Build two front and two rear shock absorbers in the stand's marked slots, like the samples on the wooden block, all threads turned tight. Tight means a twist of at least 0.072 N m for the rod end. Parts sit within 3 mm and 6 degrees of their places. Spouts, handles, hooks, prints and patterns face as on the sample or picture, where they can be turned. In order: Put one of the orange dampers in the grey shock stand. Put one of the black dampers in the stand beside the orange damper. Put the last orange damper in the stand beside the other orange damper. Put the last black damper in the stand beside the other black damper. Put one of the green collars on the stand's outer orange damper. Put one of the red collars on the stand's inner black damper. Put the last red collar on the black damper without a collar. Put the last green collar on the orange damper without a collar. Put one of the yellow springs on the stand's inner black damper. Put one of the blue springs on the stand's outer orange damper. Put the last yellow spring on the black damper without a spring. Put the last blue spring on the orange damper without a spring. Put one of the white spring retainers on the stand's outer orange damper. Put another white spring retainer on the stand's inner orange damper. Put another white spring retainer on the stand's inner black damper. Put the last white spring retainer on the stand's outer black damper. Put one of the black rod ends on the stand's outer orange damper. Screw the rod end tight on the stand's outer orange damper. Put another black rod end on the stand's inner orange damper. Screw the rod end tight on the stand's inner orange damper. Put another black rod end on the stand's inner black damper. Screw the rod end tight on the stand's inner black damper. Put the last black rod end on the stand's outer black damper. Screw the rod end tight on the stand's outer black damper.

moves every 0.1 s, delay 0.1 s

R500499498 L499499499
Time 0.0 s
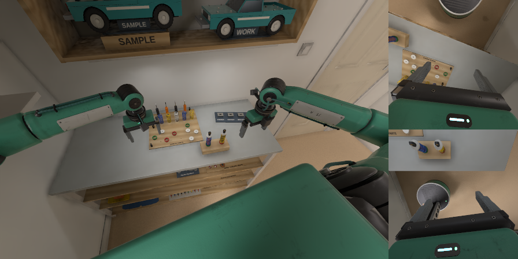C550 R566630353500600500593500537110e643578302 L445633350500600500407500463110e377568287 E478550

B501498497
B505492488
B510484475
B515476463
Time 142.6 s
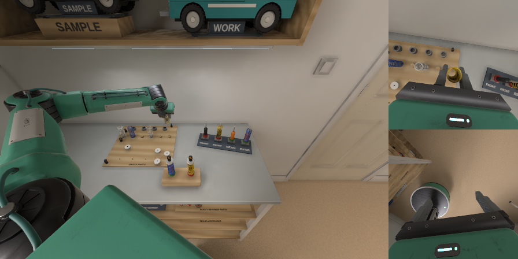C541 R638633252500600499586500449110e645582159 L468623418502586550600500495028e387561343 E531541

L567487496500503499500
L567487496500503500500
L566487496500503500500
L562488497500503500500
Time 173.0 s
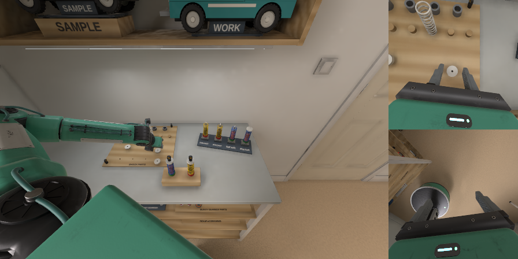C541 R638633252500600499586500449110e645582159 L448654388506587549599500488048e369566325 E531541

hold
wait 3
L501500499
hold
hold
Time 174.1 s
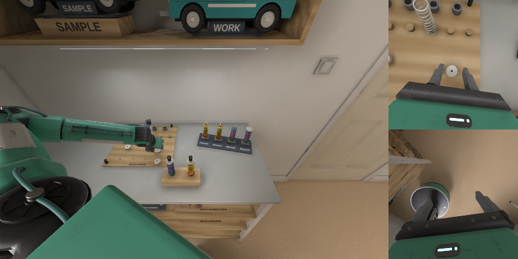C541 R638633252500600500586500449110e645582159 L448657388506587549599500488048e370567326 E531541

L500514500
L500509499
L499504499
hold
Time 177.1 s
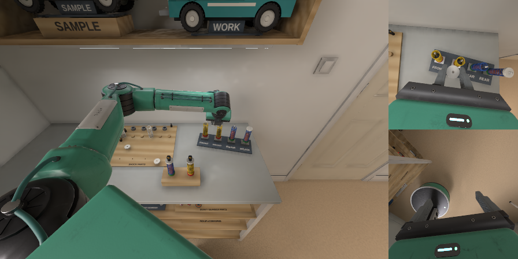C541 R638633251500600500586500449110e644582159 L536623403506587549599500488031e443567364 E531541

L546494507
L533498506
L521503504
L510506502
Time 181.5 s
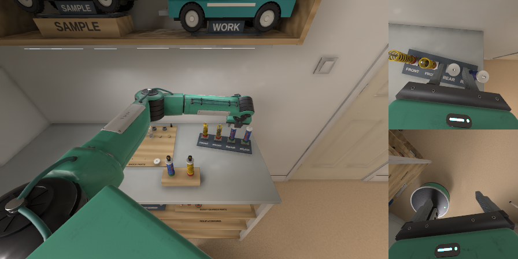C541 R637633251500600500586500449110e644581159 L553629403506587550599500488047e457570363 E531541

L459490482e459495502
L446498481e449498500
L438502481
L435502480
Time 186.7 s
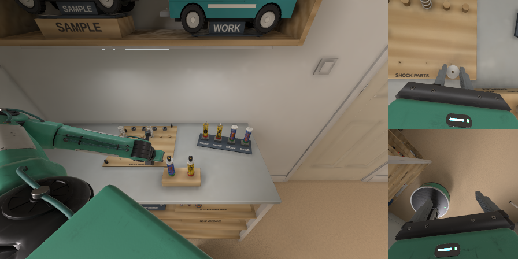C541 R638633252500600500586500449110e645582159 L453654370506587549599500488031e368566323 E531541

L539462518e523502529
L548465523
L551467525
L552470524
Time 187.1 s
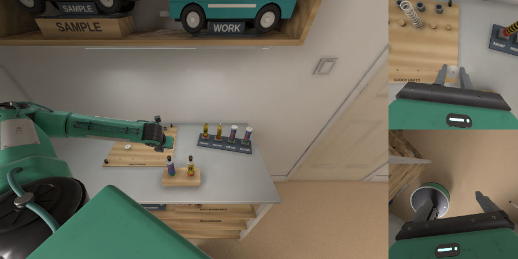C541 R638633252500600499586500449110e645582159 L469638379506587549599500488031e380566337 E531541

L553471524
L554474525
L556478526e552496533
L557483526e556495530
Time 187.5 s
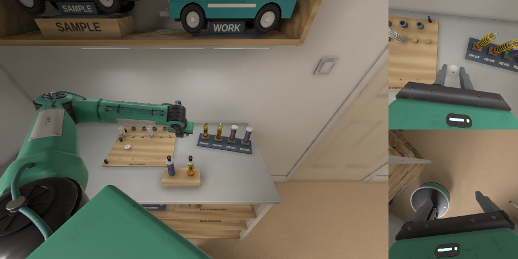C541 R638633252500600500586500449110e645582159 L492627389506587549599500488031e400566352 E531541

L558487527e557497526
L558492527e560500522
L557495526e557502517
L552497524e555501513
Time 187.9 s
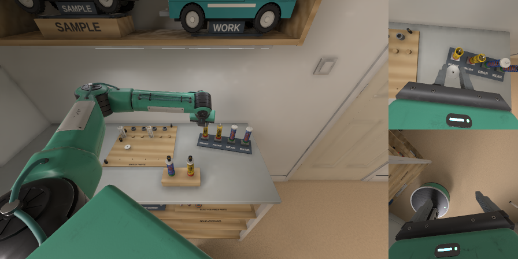C541 R638633252500600500586500449110e644582159 L517622401506587549599500488031e425565361 E531541

L544499521
L533502516
L522504511
L510507506
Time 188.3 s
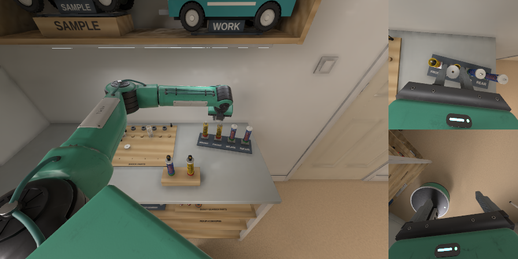C541 R637632251500600500586500449110e644581159 L534621409506587549599500488031e440565364 E531541

L503507502
L499506500
L498503500
hold
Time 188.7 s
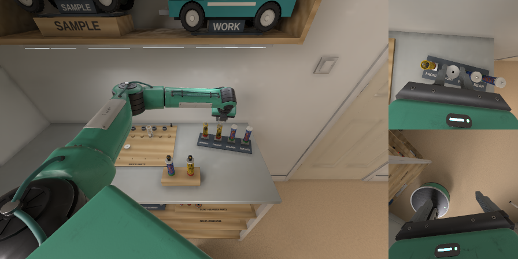C541 R638632251500600500586500449110e644581159 L537624410506587549599500488031e442567364 E531541

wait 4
L498499500
hold
L498499499
hold
hold
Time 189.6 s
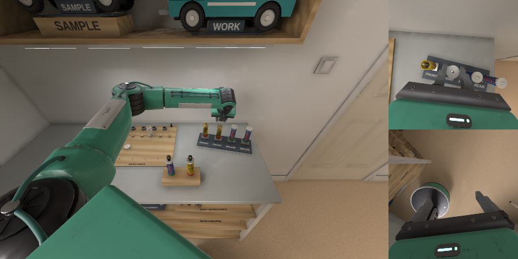C541 R638632251500600500586500449110e644581159 L536624410506587549599500488031e442567364 E531541

hold
L499501500
L499504500
L499505500
L499505500
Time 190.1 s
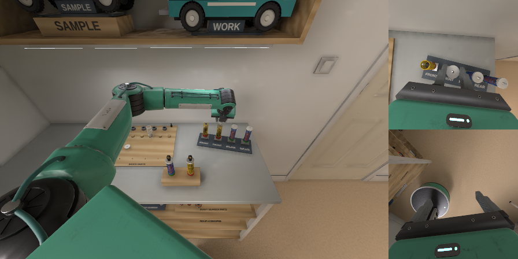C541 R638632251500600500586500449110e644581159 L536626410506587549599500488031e442567364 E531541

L499504499
L498504499
L498504499
L499505500
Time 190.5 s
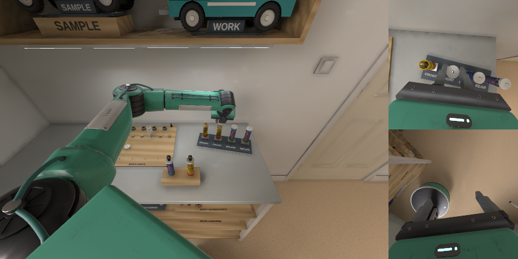C541 R638632251500600500586500449110e644581159 L536628410506587549599500488031e442568364 E531541

L499505500
L499505499
L499504499
L499504499
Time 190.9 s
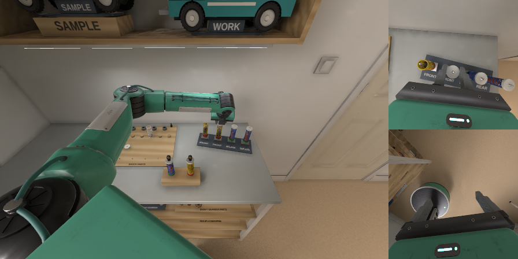C541 R638632251500600500586500449110e644581159 L536630410506587549599500488031e442570364 E531541

L499504500
L499504500
L499502499
hold
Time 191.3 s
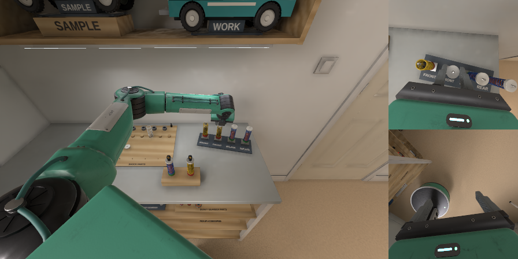C541 R638632251500600500586500449110e644581159 L536632410506587549599500488031e442570364 E531541

hold
L498501500500500500516
hold
hold
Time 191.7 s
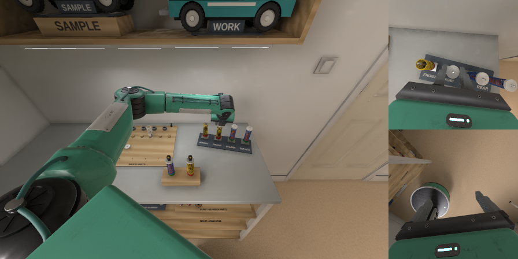C541 R638632252500600500586500449110e644581159 L536632410506587550599500488047e442570364 E531541

hold
hold
hold
L498493496
L495488492
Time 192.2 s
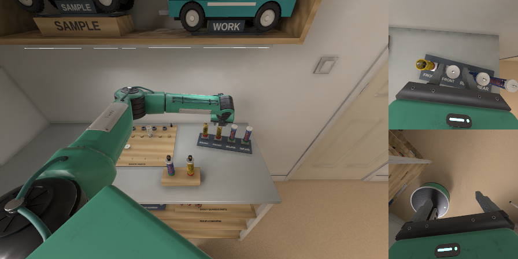C541 R638632251500600500586500449110e644581159 L536631410506587549599500488047e442570364 E531541

L486485489
L474488489
L458497491
L446506494e452499491
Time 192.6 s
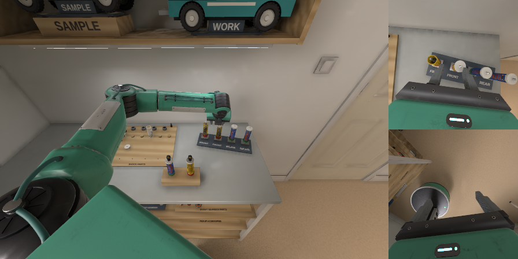C541 R637632251500600500586500449110e644581159 L526627406506587550599500488047e431568363 E531541

L437511495e444499486
L434511495e442498482
L433512494
L434511494
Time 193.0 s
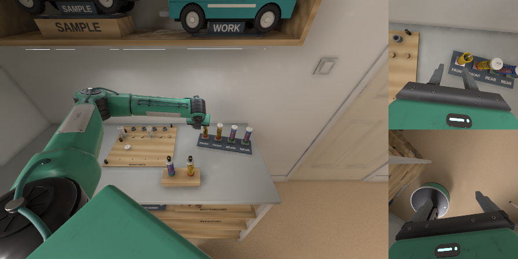C541 R638633251500600500586500449110e644582159 L499633404506587550599500487047e407568355 E531541

L434511493
L434511493
L433512494
L433511494
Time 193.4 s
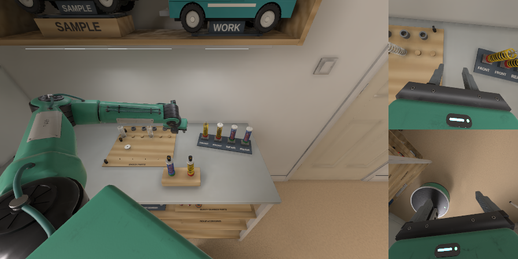C541 R638633252500600500586500449110e645582159 L472638401506587550599500487047e384567341 E531541

L433512494
L434511494
L433512494
L434511494
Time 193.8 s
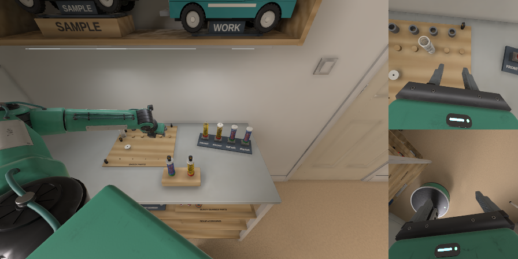C541 R638633252500600500586500449110e645582159 L444643399506587549599500487047e367564323 E531541

L434511494
L435511494
L440510494e482491467
L446509495e487494473
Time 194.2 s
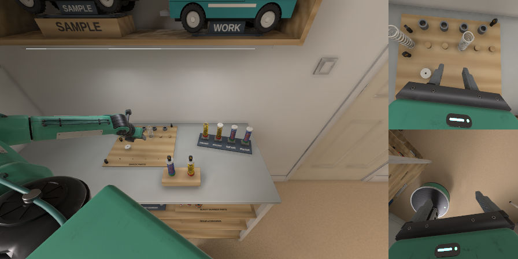C541 R638633252500600500586500449110e645582159 L417648397506587549599500487047e358559307 E531541

L459509496e492497482
L471509497
L484510498
L493509498
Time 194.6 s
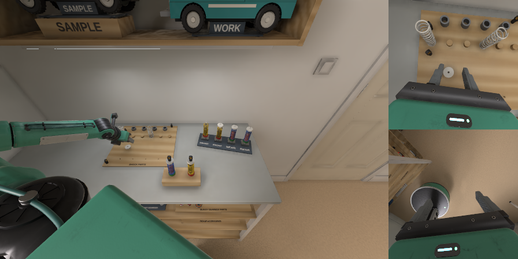C541 R638633252500600500586500449110e645582159 L404653396506587549599500488047e356558302 E531541

L499505499
L500502499
hold
hold
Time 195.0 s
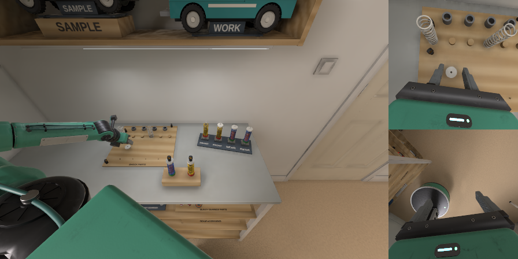C541 R638633252500600499586500449110e645582159 L403655396506587549599500488047e356558302 E531541

hold
hold
hold
L502499499
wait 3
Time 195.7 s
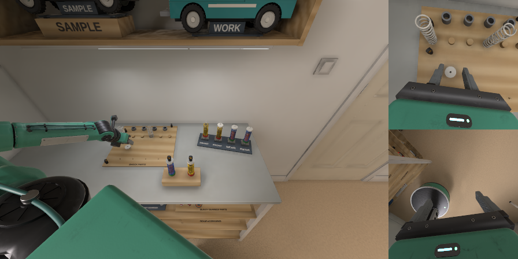C541 R638633252500600499586500449110e645582159 L404655396506587549599500488047e356558302 E531541

L499505498
L498512497
L499515498
L499513498
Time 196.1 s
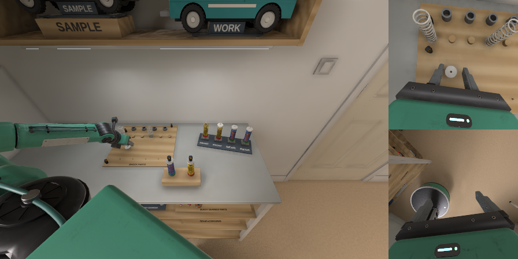C541 R638633252500600500586500449110e645582159 L403659395506587549599500488047e357558304 E531541

L499508499
L500504499
L500501499
hold
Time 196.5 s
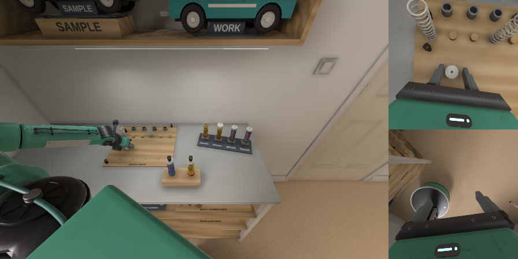C541 R638633252500600500586500449110e645582159 L403662395506587549599500488047e358559306 E531541

hold
L500499499500500500460
L500499499500500500460
L500499499500500500460
L500499499501500500490
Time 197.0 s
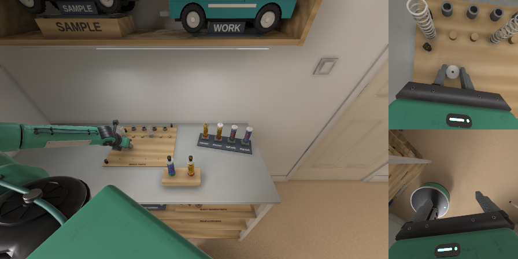C541 R638633252500600499586500449110e645582159 L403662395506587549599500488032e358559306 E531541

L500499499501500500490
L500499499500500500490
hold
hold
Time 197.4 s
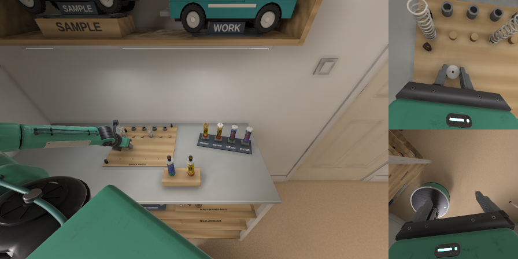C541 R638633252500600500586500449110e645582159 L403662395506587550599500488032e358559306 E531541

hold
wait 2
L501492500
L504485500
L514484501
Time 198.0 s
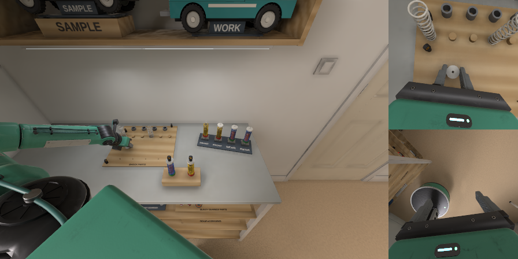C541 R638633252500600499586500449110e645582159 L404659395506587549599500488032e357558305 E531541

L527485504
L543484507
L554482509
L560481509
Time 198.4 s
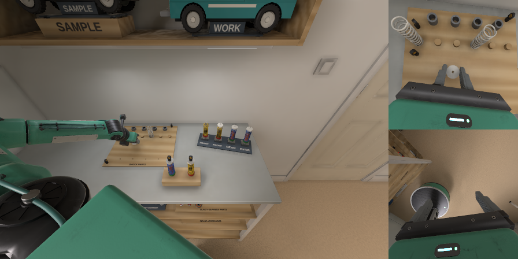C541 R638633252500600499586500449110e645582159 L420653398506587549599500488032e360561311 E531541

L562479510
L563478510
L563479510
L563479510e533506541
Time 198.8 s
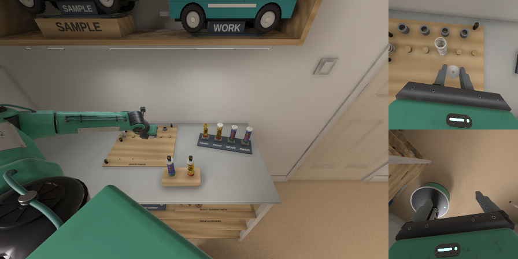C541 R638633252500600499586500449110e645582159 L446644403506587549599500488032e370565326 E531541

L563479510
L563478510
L562480510
L563479510
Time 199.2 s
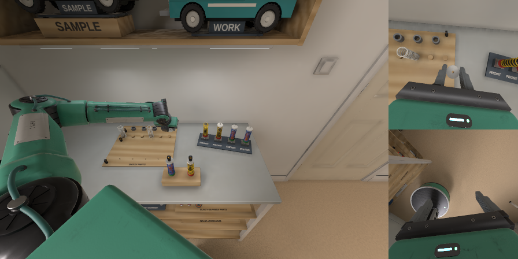C541 R638633252500600499586500449110e645582159 L473635407506587549599500488032e387566343 E531541

L563479510
L562479510e551496530
L560480510e554495527
L555481508e551495522
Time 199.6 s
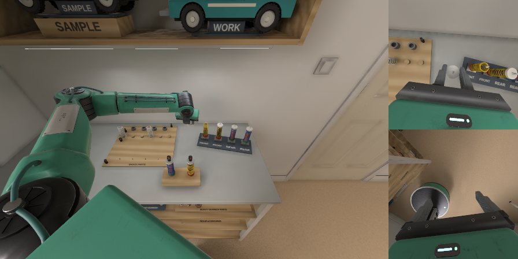C541 R638633252500600500586500449110e644582159 L499627412506587549599500488032e408565356 E531541

L547485507
L535490505
L523496503
L512502502
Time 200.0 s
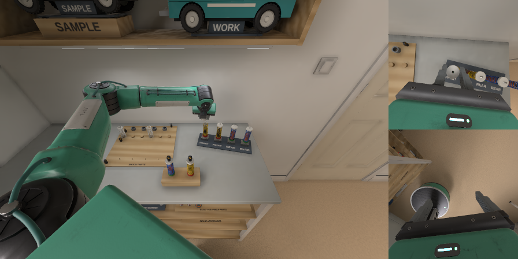C541 R638633251500600500586500449110e644582159 L515623414506587549599500488032e423565361 E531541

L504505501
L500505500
L499503499
hold
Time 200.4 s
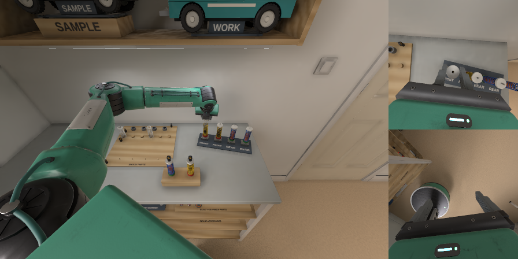C541 R638633251500600500586500449110e644582159 L517625415506587550599500488032e425566361 E531541

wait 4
L498499500
hold
hold
hold
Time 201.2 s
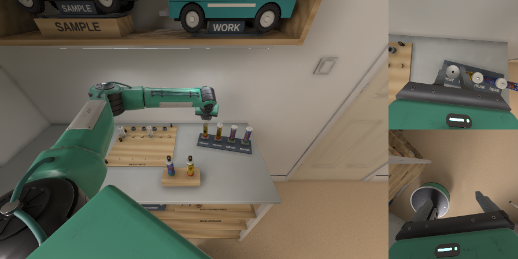C541 R638633251500600500586500449110e644582159 L517625415506587550599500488032e424566361 E531541

L499500499
L499502499
L499504499
L499505500
L499505500
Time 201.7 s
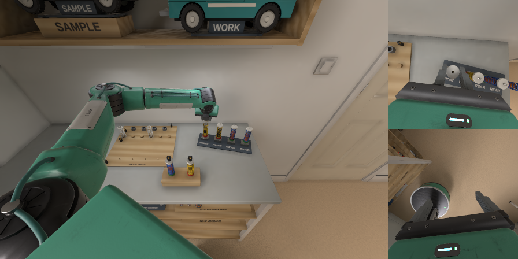C541 R638633251500600500586500449110e644582159 L517627415506587550599500488032e424566361 E531541

L499504499
L499504499
L499505499
L498505499
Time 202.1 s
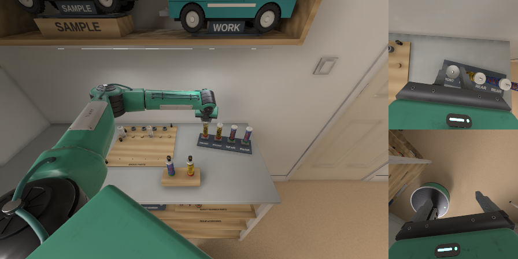C541 R638633251500600500586500449110e644582159 L517629415506587550599500488032e425567361 E531541

L499505499
L499504500
L499504500
L499504499
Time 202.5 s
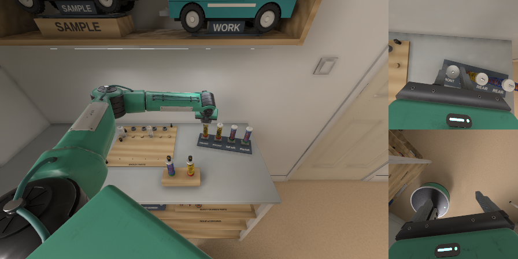C541 R638633251500600500586500449110e644582159 L516631415506587550599500488032e425568361 E531541

L499505499
L499503499
L499501499
hold
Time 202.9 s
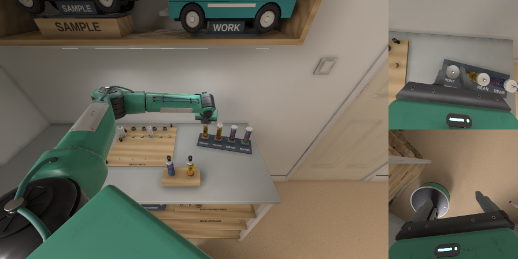C541 R638633252500600500586500449110e644582159 L517633415506586550599500488032e425569361 E531541

hold
L499501500500500500516
hold
hold
L499499499
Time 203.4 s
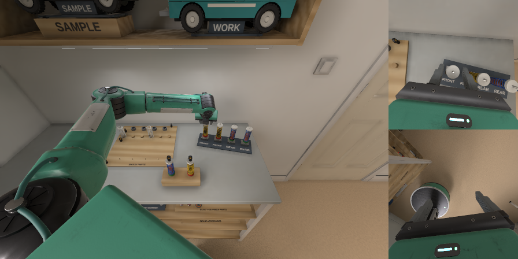C541 R638633251500600500586500449110e644582159 L517633415506586550599500488048e425569361 E531541

hold
hold
hold
L498493500499498499500
L495488501498495498500
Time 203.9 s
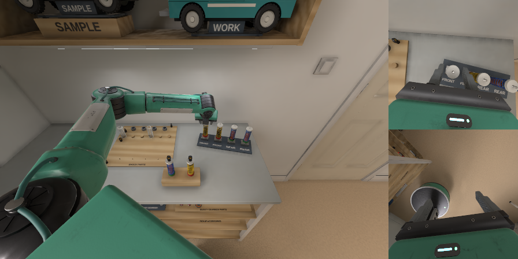C541 R638633251500600500586500449110e644582159 L516632415506587549599500489048e425569361 E531541

L488488504496484496500
L481492507493472494500e503496501
L477495509491465492500
L476496509490462491500
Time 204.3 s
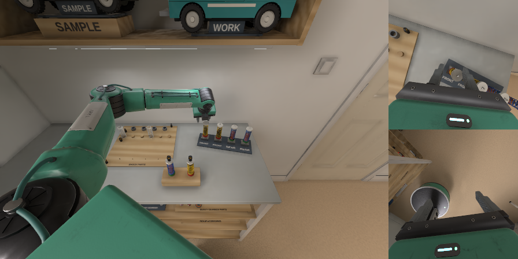C541 R638633251500600500586500449110e644582159 L510629418497591542597492524048e424567361 E531541

L475498508490461491500
L476498508490461491500
L476498508490461491500
L477499508491461492500
